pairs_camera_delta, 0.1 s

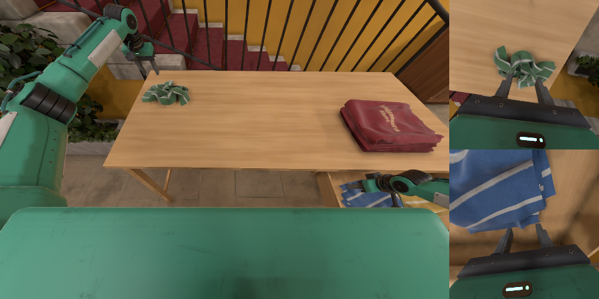R 608 165 689, 0 27 96, -99 16 -4, 50. L -344 -362 696, 0 35 94, -100 0 0, 50. Base. Head 0 57. Camera 1416, 0 -54 -84

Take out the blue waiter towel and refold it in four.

R: position x=+1 y=+0 z=+2 rotation rx=+0.7 ry=+0.2 rz=+0.4 | L: position x=+0 y=+0 z=+0 | base forward=+0 left=+0 turn_left=+0.0 | head pan=+0.0 tilt=-0.1
